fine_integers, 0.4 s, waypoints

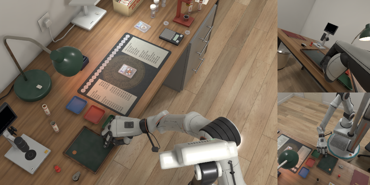R 88 594 19, -39 43 -82, -38 73 56, 0, tips 30 63 114, 24 68 177, 8 62 106, -14 57 94, -32 55 84. Camera -306 167 1317, 46 29 -84, 51 -86 -2
8818,59412,1852,7126,-26588,-7763,0,2999,6298,11372,2432,6842,17698,845,6207,10566,-1413,5734,9371,-3164,5537,8448

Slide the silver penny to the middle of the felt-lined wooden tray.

7802,60629,1799,7099,-26623,-7697,0,3080,6288,11433,2396,6819,17680,870,6170,10591,-1383,5758,9417,-3162,5538,8439
